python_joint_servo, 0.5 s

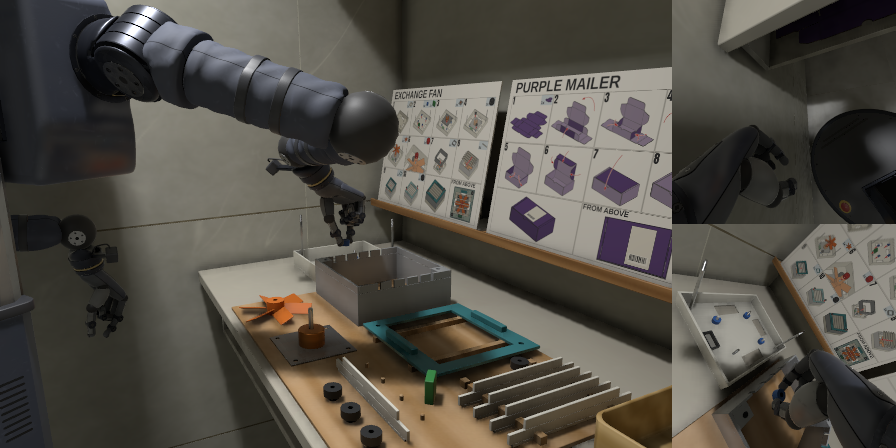R joints 42 65 -67 126 24 -79 70, 457 -304 922, -3 -18 -98, 99 -16 0, 4, tips 15 33 124, 15 61 126, 7 44 65, -10 42 59, -21 41 53. L joints -40 13 -28 125 -18 -74 33, 155 129 737, -40 4 -91, -92 -3 40, 10, tips 15 -29 125, 15 -64 125, 6 -44 74, -10 -40 66, -22 -39 60. Torso joints 770. Base. Camera -427 -875 1189, 81 54 -22, 55 -83 -3
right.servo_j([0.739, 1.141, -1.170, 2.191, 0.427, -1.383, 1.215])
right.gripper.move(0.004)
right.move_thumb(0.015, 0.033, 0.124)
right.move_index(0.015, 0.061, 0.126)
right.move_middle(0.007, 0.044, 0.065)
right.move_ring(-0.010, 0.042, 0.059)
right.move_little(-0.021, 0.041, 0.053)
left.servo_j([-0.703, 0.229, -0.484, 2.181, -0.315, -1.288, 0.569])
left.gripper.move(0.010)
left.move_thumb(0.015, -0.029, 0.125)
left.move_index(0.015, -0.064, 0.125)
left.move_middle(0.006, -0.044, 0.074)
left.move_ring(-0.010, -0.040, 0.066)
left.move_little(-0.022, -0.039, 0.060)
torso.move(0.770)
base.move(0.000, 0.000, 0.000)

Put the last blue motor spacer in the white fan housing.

right.servo_j([0.830, 0.925, -1.201, 1.950, 0.486, -1.163, 0.841])
right.gripper.move(0.000)
right.move_thumb(0.017, 0.044, 0.121)
right.move_index(0.018, 0.049, 0.122)
right.move_middle(0.007, 0.045, 0.063)
right.move_ring(-0.011, 0.043, 0.057)
right.move_little(-0.021, 0.042, 0.051)
left.servo_j([-0.703, 0.228, -0.485, 2.181, -0.317, -1.288, 0.570])
left.move_index(0.014, -0.065, 0.126)
left.move_middle(0.006, -0.043, 0.073)
left.move_little(-0.021, -0.039, 0.060)
